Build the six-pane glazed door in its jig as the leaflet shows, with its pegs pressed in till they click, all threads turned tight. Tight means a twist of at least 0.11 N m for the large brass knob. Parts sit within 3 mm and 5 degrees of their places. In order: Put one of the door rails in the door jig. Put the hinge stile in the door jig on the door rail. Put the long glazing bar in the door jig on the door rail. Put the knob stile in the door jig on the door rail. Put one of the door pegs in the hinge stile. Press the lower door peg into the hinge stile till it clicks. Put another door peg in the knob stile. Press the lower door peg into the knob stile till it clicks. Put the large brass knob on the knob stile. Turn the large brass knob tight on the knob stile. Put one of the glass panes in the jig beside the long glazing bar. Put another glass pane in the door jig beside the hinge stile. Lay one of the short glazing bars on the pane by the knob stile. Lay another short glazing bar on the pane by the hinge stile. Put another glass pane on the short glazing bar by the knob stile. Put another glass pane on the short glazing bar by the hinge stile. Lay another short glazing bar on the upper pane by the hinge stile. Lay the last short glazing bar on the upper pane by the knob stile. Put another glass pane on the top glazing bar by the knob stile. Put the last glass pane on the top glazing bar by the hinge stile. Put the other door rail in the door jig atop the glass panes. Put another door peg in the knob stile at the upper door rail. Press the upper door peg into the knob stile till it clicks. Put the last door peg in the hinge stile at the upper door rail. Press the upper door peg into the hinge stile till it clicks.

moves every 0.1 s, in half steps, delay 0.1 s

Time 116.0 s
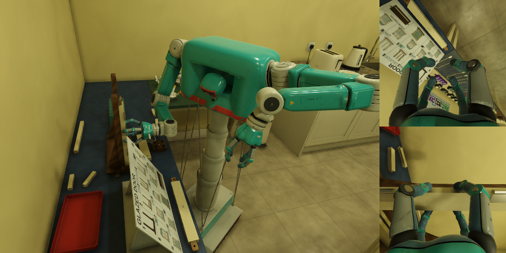C533 R438654461404501473480429567061t500464622i536500623m500538623r462500623e471652546 L550620388469594487587533536041t500527623i527500623m500472623r472500623e637558394

R500498500500500500500t500492500i509500500m500507500r493500500
Ri507500500
Ri503500500m500502500r498500500
Rt500500501
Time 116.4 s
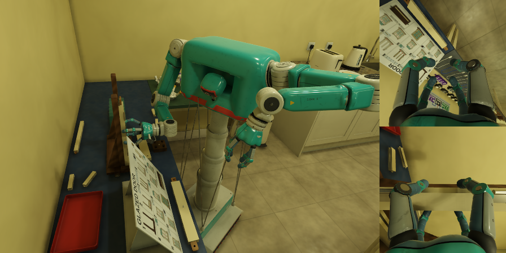C533 R438654461404501473480429567075t500456622i544500623m500545623r456500623e471652546 L550620388469594487587533536041t500527623i527500623m500472623r472500623e637558394

R508496504m500499501
R522496508e503502503
R537496514
R547494516
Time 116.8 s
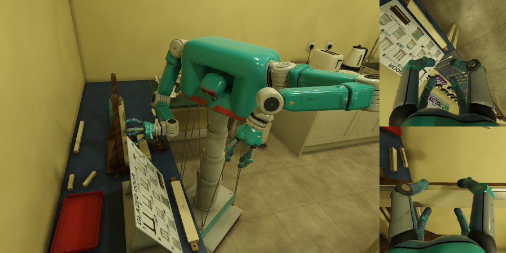C533 R441654462404501472480429567074t500457623i544500623m500544623r456500623e471652546 L550620388469594488587533536041t500527623i527500623m500472623r472500623e637558394

R548494515
R541496513
R528496509
hold
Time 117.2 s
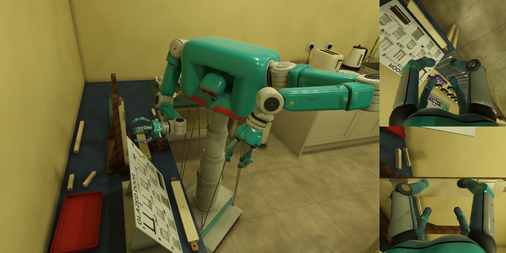C533 R450653465404501472480429567074t500457623i544500623m500544623r456500623e476654547 L550620388469594487587533536041t500527623i527500623m500472623r472500623e637558394

R504498502
R501498502
hold
hold
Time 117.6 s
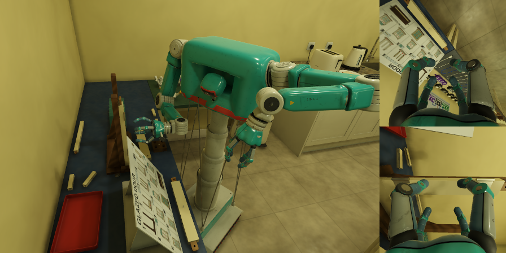C533 R451653465404501473480429567074t500457623i544500623m500544623r456500623e477654547 L550620388469594487587533536041t500527623i527500623m500472623r472500623e637558394

R500496503504494502500t500508500i492500501m500492500r508500501
R501496504508488504500t500512500i488500501m500488500r512500501
R501498507512484506500t500512499i488500500m500488499r512500500
R499500508516480507500t500512500i488500500m500487500r512500500
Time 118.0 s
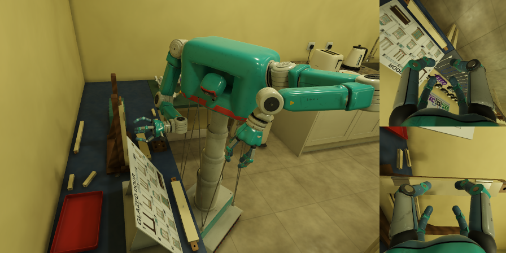C533 R451653466406501467477426563058t500465623i537500624m500537624r463500624e475654550 L550620388469594487587533536041t500527623i527500623m500472623r472500623e637558394

R497502513520476509500t500505500i494500500m500494500r506500500e456486541
R495504517524474511500t500505500i495500500m500495500r505500500
R492504519526474510500t500503499i495500499m500496499r505500499
R490504523529476510500t500510496i486500495m500486495r514500495
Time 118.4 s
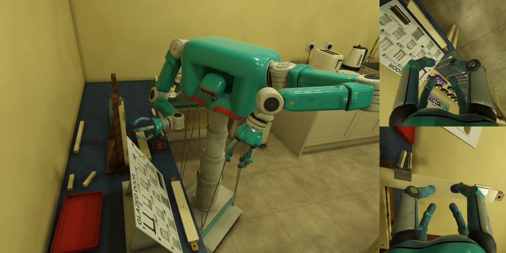C533 R450654468413501451473415545042t500473623i528500623m500528623r471500623e467651558 L550620388469594488587533536041t500527623i527500623m500472623r472500623e637558394

R489504524529478510500t500503499i495500498m500495498r505500498
R487504526530480512500t500498501i501500501m500501501r499500501
R483504527532482510500
R480502526533484509500e452458533
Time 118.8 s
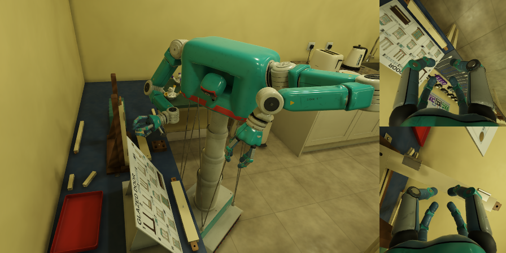C533 R448656473422507438475405521033t500476622i523500622m500523622r477500622e458645568 L550620388469594487587533536041t500527623i527500623m500472623r472500623e637558394

R477500526535484508500
R476498525535486508500i501500500
R473494524535488505500
R469490522535490505500
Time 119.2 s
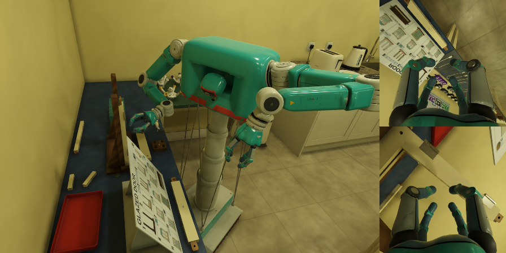C533 R443656478428520434480402493038t500474623i525500623m500525623r474500623e448636575 L550620388469594487587533536041t500527623i527500623m500472623r472500623e637558394

R465488521537492504500
R464486519537492501500e453442505
R461484519537494498500e450436499
R459480516537494495500
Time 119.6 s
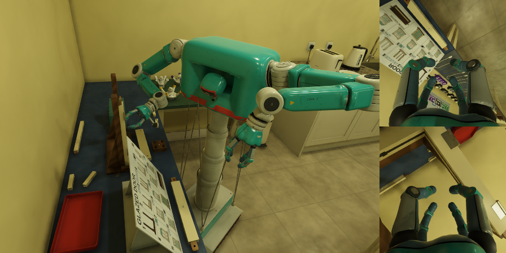C533 R436654483432537437483408465038t500474623i526500623m500526623r474500623e438625578 L550620388469594487587533536041t500527623i527500623m500472623r472500623e637558394

R458478511538496493500
R455476511538498490500
R455474511536498487500
R454472509536498484500
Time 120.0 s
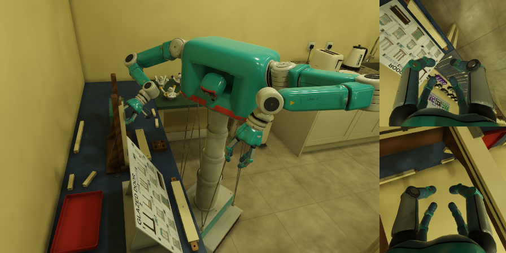C533 R425650486437559450478424438038t500474623i526500623m500526623r474500623e427606577 L550620388469594487587533536041t500527623i527500623m500472623r472500623e637558394

R454472507535498482500
R454470507533500481500
R454468507531500478500
R455468505530502473500
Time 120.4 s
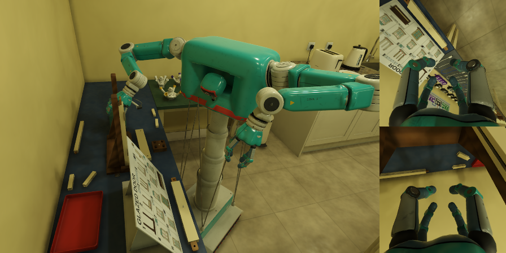C533 R415644487447578466470445422038t500474623i526500623m500526623r474500623e422592574 L550620388469594487587533536041t500527623i527500623m500472623r472500623e637558394

R455468505529502472500
R457468504526502471500
R458468506524502470500
R458468506522504467500
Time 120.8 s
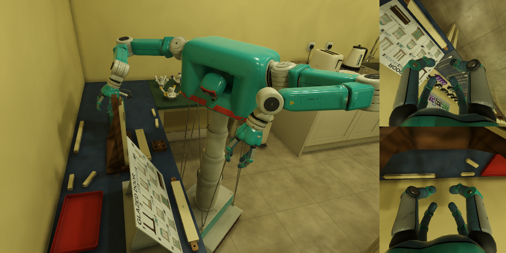C533 R406637489466592484459470414038t500474623i526500623m500526623r474500623e420584570 L550620388469594487587533536041t500527623i527500623m500472623r472500623e637558394

R458468506518504468500
R458466506514504470500
R445454511511502481500
R429440517504502492500
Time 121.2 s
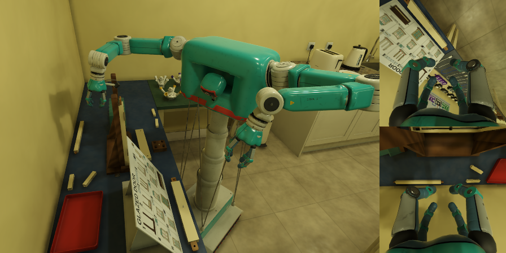C533 R398631490485599494453487413038t500474623i526500623m500526623r474500623e419582565 L550620388469594487587533536041t500527623i527500623m500472623r472500623e637558394

R421432523
R420430529501500502500
R422432537
R424434546
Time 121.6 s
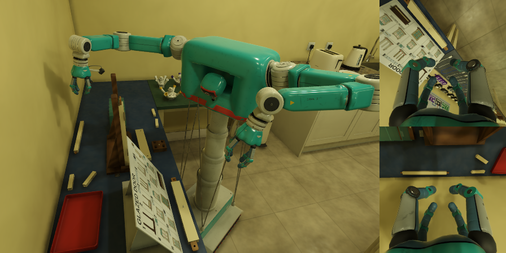C533 R381617495487599495452489413038t500474623i526500623m500526623r474500623e418577563 L550620388469594487587533536041t500527623i527500623m500472623r472500623e637558394

R434440556
R448450557
R466464550
R479478538
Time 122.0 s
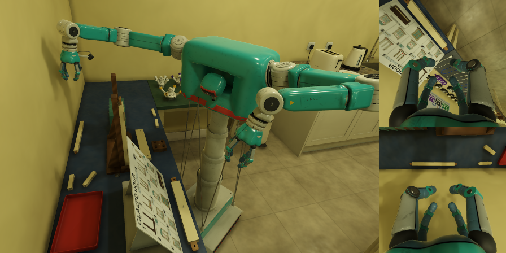C533 R368605507487599494453489413038t500474623i526500623m500526623r474500623e419570565 L550620388469594487587533536041t500527623i527500623m500472623r472500623e637558394

R491490520
hold
R501498502
hold
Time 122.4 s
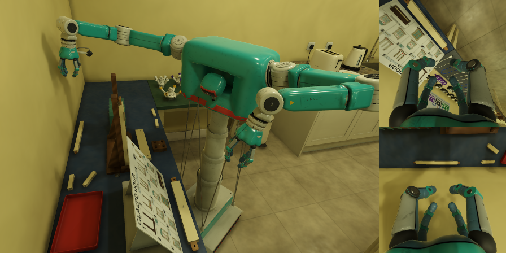C533 R366604510486599495452489413038t500474623i526500623m500526623r474500623e419570566 L550620388469594488587533536041t500527623i527500623m500472623r472500623e637558394

L501498502
R501506502e499508498 L501506502e502518499
R501518502e497530497 L501518502e503542497
R502532499e498550494 L501532502e502558496
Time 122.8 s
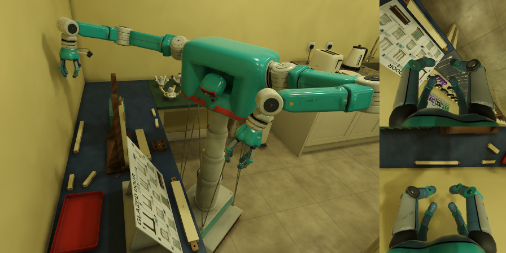C533 R366606510486599495452489413038t500474623i526500623m500526623r474500623e419573566 L550622388470594488587533536041t500527623i527500623m500472623r472500623e638562394

R502546499e497560497 L500544500e502566496
R501556502e499564498 L500554500e501570494
R501546502e499556498 L501546502e500560497
R501538502e497550497 L501540502e502554499
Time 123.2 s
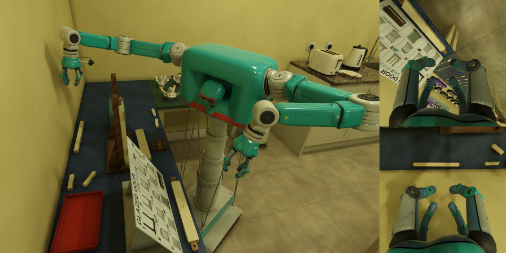C533 R366617510486599495452489413038t500474623i526500623m500526623r474500623e418585566 L550633388470594488587533536041t500527623i527500623m500472623r472500623e638576393

R501536502e499552496 L501538502e502554499
R501542502e499556496 L501542502e502558499
R501544502e497556497 L500542500e500560497
R501540502e497552497 L500540500e500558497
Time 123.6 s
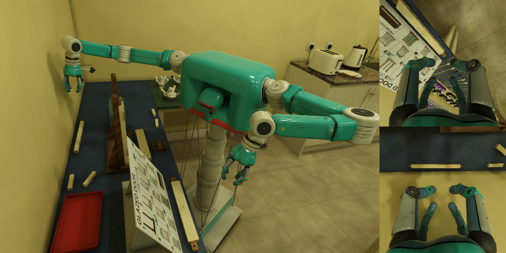C533 R366627510486599495452489413038t500474623i526500623m500526623r474500623e418597565 L550642388470594487587533536041t500527623i527500623m500472623r472500623e638588392

R501538502e499552496 L501538502e502558499
R501534502e498552494 L501532502e502558499
R501522502e497542493 L501522502e500548497
Re498522494 Le499526498
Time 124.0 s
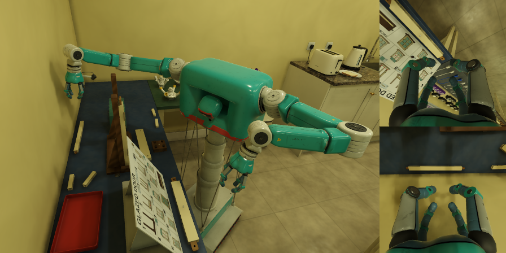C533 R366634510486599495452489413038t500474623i526500623m500526623r474500623e418608564 L550649388470594487587533536041t500527623i527500623m500472623r472500623e638600392

hold
hold
hold
hold
R500516500
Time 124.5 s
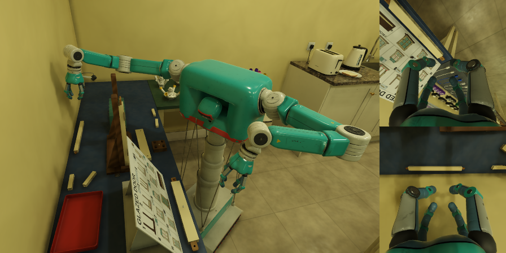C533 R366634510486599495453489413038t500474623i526500623m500526623r474500623e418608564 L550650388470594487587533536041t500527623i527500623m500472623r472500623e638601392

R500536500
R503564500497498503500
R507586499494496505500
R507600499494496505500
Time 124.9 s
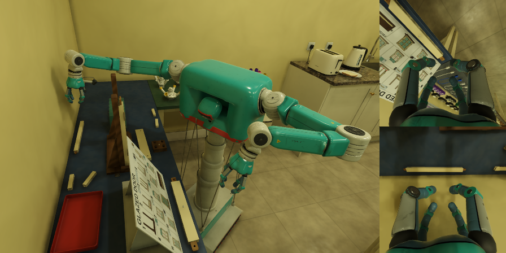C533 R367645509485599493453487412038t500474623i526500623m500526623r474500623e419614568 L550650388470594487587533536041t500527623i527500623m500472623r472500623e638601392

R504608499497496505500
R496610498498498501500
R485606497502500499500
R476598496503502495500
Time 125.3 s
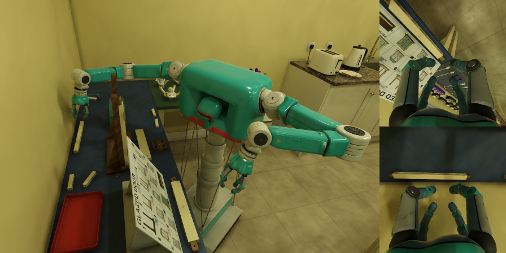C533 R366668509483598491455484412038t500474623i526500623m500526623r474500623e421625569 L550650388470594487587533536041t500527623i527500623m500472623r472500623e638601392

R472588494507504492500
R477566498508504494500
R486540499505504496500
R496518501
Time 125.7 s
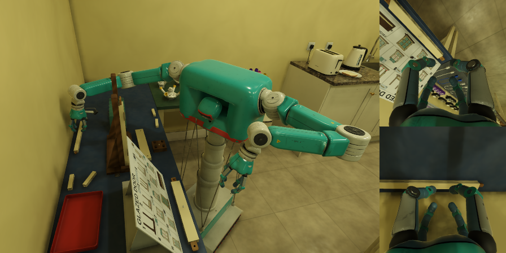C533 R361685508488599496452491413038t500474623i526500623m500526623r474500623e421631559 L550650388470594487587533536041t500527623i527500623m500472623r472500623e638601392

hold
R500498500500500500500
R500498500
hold
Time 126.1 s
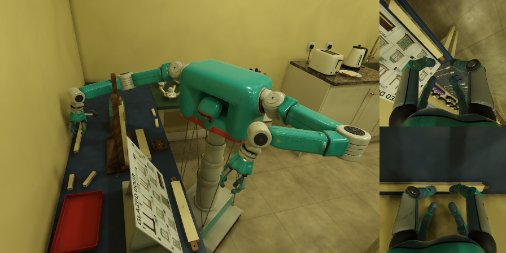C533 R360687508489599496452491413038t500474623i526500623m500526623r474500623e421631558 L550650388470594487587533536041t500527623i527500623m500472623r472500623e638601392

hold
hold
R498508501
R494520499
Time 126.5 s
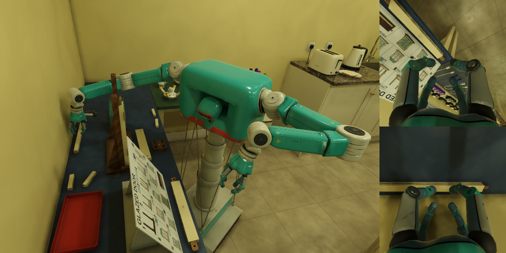C533 R360688508489599496452491413038t500474623i526500623m500526623r474500623e421632558 L550650388470594487587533536041t500527623i527500623m500472623r472500623e638601392

R493534498501500502500
R492540496
R493540498
R494534499
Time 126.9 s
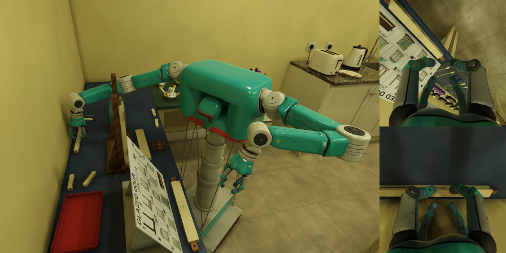C533 R358697507488599497452491413038t500474623i526500623m500526623r474500623e421635553 L550650388470594487587533536041t500527623i527500623m500472623r472500623e638601392

R497530503
R498524501
R500512500
hold
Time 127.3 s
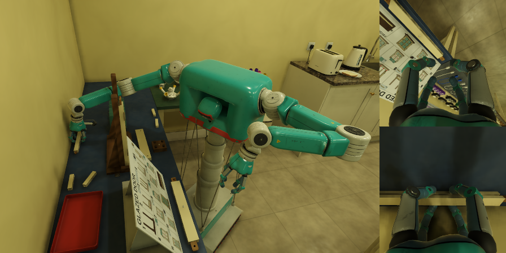C533 R357702507488599497452491413038t500474623i526500623m500526623r474500623e422637551 L550650388470594487587533536041t500527623i527500623m500472623r472500623e638601392

hold
R501498502t500504500i496500500m500496500r504500500
Rt500505500m500495500r505500500
Ri496500500m500495500r505500500
Rt500505500i495500500m500495500r505500500
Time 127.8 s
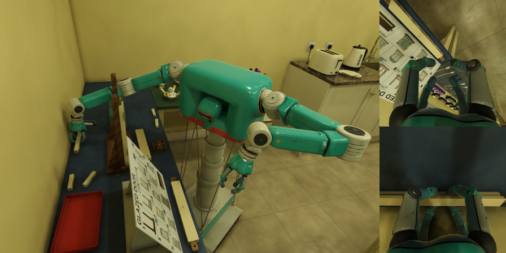C533 R357702507488599497452491413031t500478623i523500623m500523624r477500623e422637550 L550650388470594487587533536041t500527623i527500623m500472623r472500623e638601392

Rt500504498i494500498m500493497r507500497
Rt500514493i480500490m500479489r521500489
Rt500523487i469500480m500468479r532500479
Rt500525484i466500476m500466476r533500476
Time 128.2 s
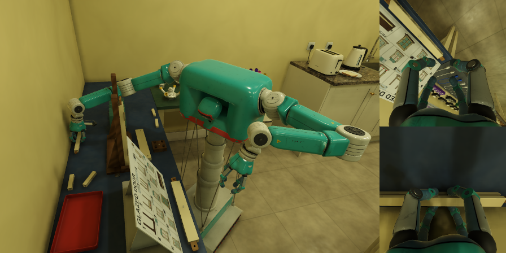C533 R357702507488599497452491413025t500481622i520500622m500519622r481500622e422637550 L550650388470594487587533536041t500527623i527500623m500472623r472500623e638601392

R501494502t500523486i467500477m500467477r533500477
R504484502
R507470502
R508456504
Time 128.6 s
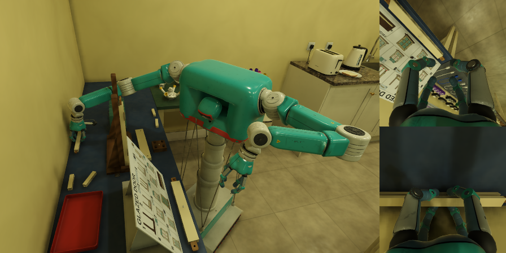C533 R358700507488599497452491413024t500482622i520500622m500519622r481500622e422637551 L550650388470594487587533536041t500527623i527500623m500472623r472500623e638601392

R511448504
R511454504
R508464504
R504478502
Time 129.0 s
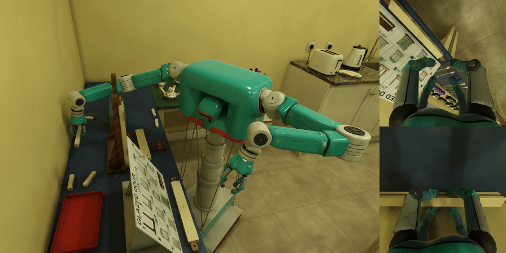C533 R360690508488599497452491413024t500482622i520500622m500519622r481500622e421633558 L550650388470594487587533536041t500527623i527500623m500472623r472500623e638601392

hold
hold
hold
R503484503
R505468503
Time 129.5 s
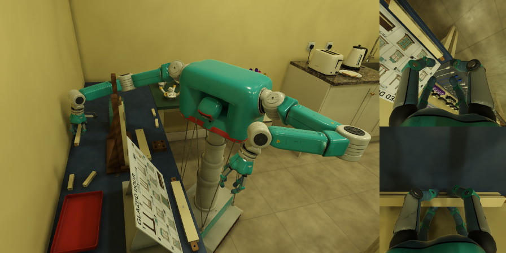C533 R360689508488599497452491413024t500482622i520500622m500519622r481500622e421632558 L550650388470594487587533536041t500527623i527500623m500472623r472500623e638601392

R508450504498502501500
R510436502
R507418502
R503408500
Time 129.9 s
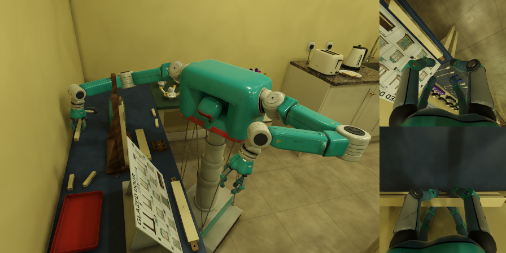C533 R362678508487599496451490413024t500482622i520500622m500519622r481500622e420627562 L550650388470594487587533536041t500527623i527500623m500472623r472500623e638601392

R497414500
R492428499e491460492
R490448500502498499500e494468489
R493464501
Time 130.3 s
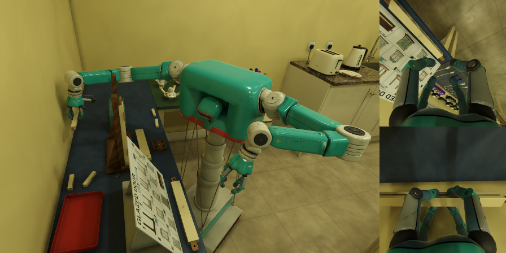C533 R361663508487599496451490413024t500482622i520500622m500519622r481500622e418621561 L550650388470594487587533536041t500527623i527500623m500472623r472500623e638601392

R497480500
hold
hold
hold
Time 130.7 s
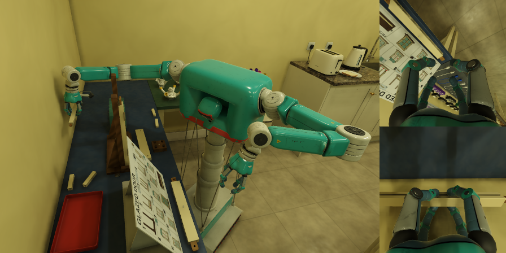C533 R360658508488599497452491413024t500482622i520500622m500519622r481500622e418618560 L550650388470594487587533536041t500527623i527500623m500472623r472500623e638601392

B498500496
Rt500521487i467501476 B490500483
B481500465
R506494510 L504492507 B473500450
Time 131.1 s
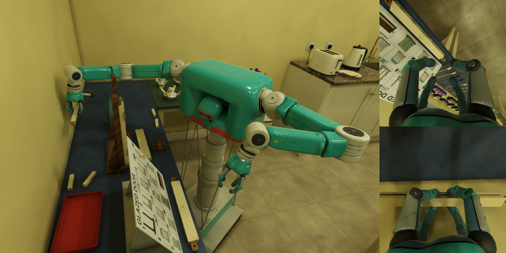C533 R363659519488599497448492415024t500482622i520500622m500519622r481500622e423618569 L547650391469594489589533532041t500527623i527500623m500472623r472500623e636600391

R504494507 B467499438
L499498501 B465498431
R499498501 B466498426
R501498501 L500498500 B471496428
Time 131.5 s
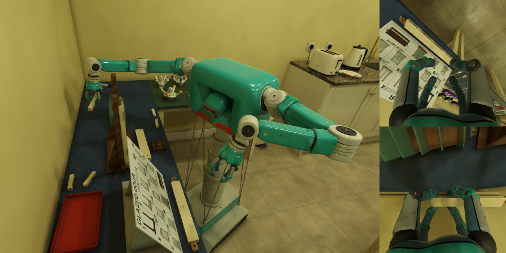C533 R375658552488599498438491422024t500482622i520500622m500519622r481500622e438618589 L542650402468594493592533521041t500527623i527500623m500472623r472500623e631601391

B478495438
L497500497 B487494453
R497500498
R496500495 L500500497
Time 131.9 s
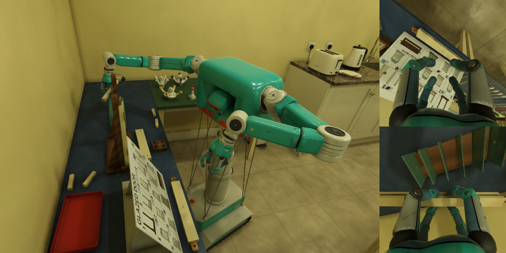C533 R386658579487599500429491430024t500482622i520500622m500519622r481500622e454618611 L533649410467594496594533510041t500527623i527500623m500472623r472500623e620601389

R498498492 L504498498
hold
R505494503
hold
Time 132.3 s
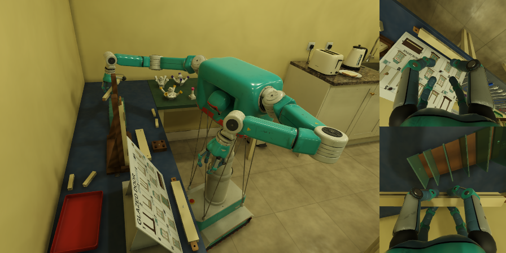C533 R386658580487599500428491431024t500482622i520500622m500519622r481500622e456618613 L532649410467594497594533508041t500527623i527500623m500472623r472500623e617600388

hold
hold
B500500500
R502498501499496504500
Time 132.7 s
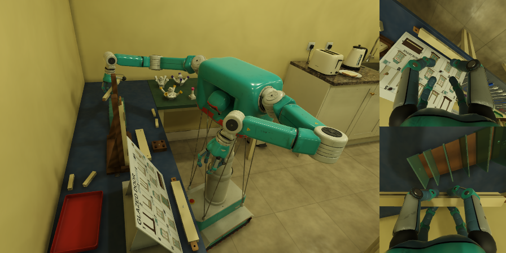C533 R386658580487599500428491431024t500482622i520500622m500519622r481500622e456618613 L532649410467594497594533508041t500527623i527500623m500472623r472500623e617600387

R501500498497492508500i466501475m501467476r533501477
R510498499494486516500
R517498497493480522500
R521504490495476525500
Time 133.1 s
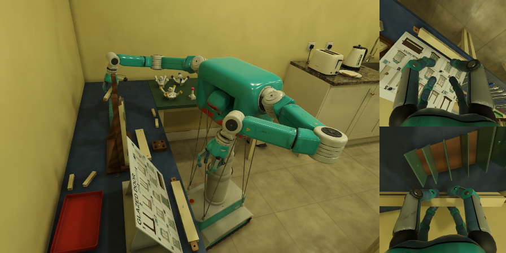C533 R387659579477597495437481424024t500482622i520500622m500519622r481500622e460619620 L532650410467594497594533508041t500527623i527500623m500472623r472500623e617600388

R527508482497476527500
R534508477497476527500
R541508475498474528500
R546510468500474529500
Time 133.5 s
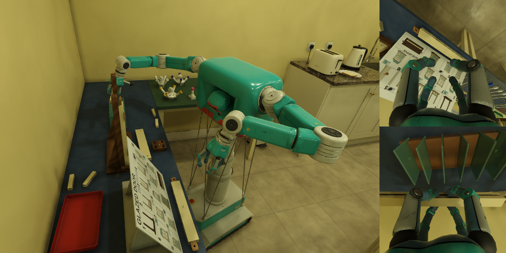C533 R392661575461592489454470416024t500482622i520500622m500519622r481500622e466620628 L532650410467594497594533508041t500527623i527500623m500472623r472500623e617600388

R548510465502476530500t500521488i466501475m501467477r533501477
R553510461504478529500
R555510457504478529500i466501475m501467477r533501477
R556510453507478529500i466501475m501467477r533501477
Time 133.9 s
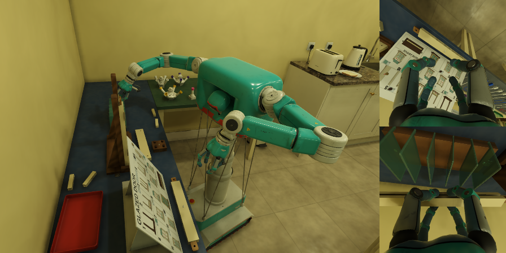C533 R404664566442580482480465409024t500482622i520500622m500519622r481500622e473620637 L532650410467594497594533508041t500527623i527500623m500472623r472500623e617600388

R558508450509478530500i466501475m501467477r533501477
R556504449510478528500i466501475m501467476r533501477
R557502447512480529500i466501475m501467476r532501477
R556500446513482531500i466501475m501467476r532501477
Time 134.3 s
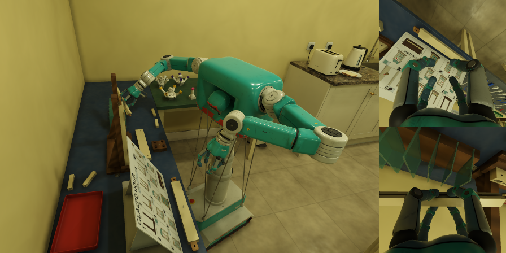C533 R416666555429567478502471404024t500482622i520500622m500519622r481500622e474627636 L532650410467594497594533508041t500527623i527500623m500472623r472500623e617600388

R552498444513482531500i466501475m501467477r532501477
R551494442515482532500i466501475m501467477r532501478
R548494443518484531500i466501475m501467477r532501478
R546490442519486529500i466501475m501467476r532501477
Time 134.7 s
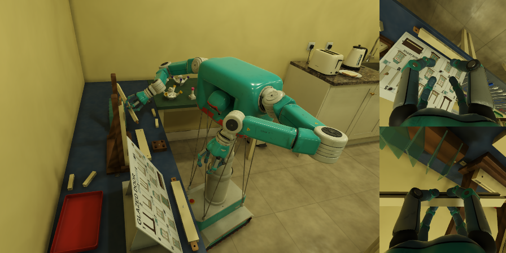C533 R426665542419552475520485403024t500482622i520500622m500519622r481500622e472639628 L532650410467594497594533508041t500527623i527500623m500472623r472500623e617600388

R545488441519486529500i466501474m501467476r532501477
R539486442519488529500i466501474m501467476r532502477
R535486444522488529500i466501475m501467476r532502477
R532484445523488530500i467501475m502467476r532502477
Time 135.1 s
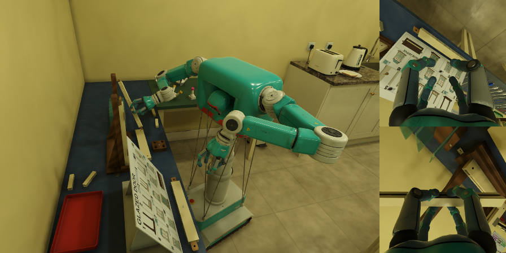C533 R435663530411538473531505405024t500482622i520500622m500519622r481500622e469649615 L532650410467594497594533508041t500527623i527500623m500472623r472500623e617600388

R528484447523490527500i466502475m502467476r532502477
R524482446523490527500i466502475m502467476r532502477
R518482447524490528500i466502475m502467476r532502477e480504436
R516482451525492527500i466502475m502467476r532502477
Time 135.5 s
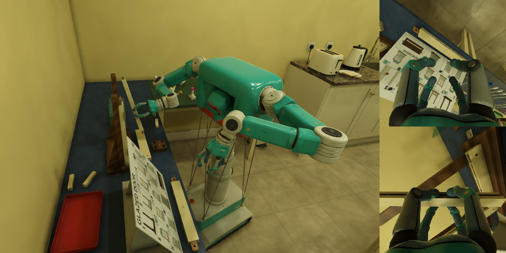C533 R439660519407525472534525409024t500482622i520500622m500519622r481500622e467652604 L532650410467594497594533508041t500527623i527500623m500472623r472500623e617600388

R512482453525494527500i466502474m502467476r532502477
R508482455527494528500i466502474m502467476r532502477
R505484457528494526500i466502474m502467476r532502477
R499484458527494525500t500520488i466502474m502467476r532502477
